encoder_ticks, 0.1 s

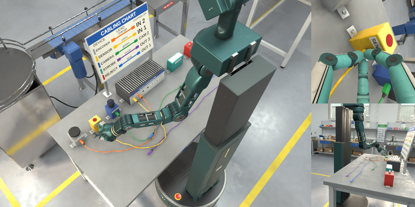R joints -71 12 92 -6 -60 106, 348 434 57, 78 14 -61, 45 -80 39, 4, tips 0 -8 149, 9 5 153, -12 7 150. Torso joints 711. Base. Camera -403 634 1311, 46 -35 -82, -61 -79 0
1242,2181,3097,1983,1361,3251,4,0,-8,149,9,5,153,-12,7,150,711,0,0,2048

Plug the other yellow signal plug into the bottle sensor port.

1251,2189,3089,1989,1361,3242,13,0,14,134,8,5,152,19,-12,124,711,0,0,2048
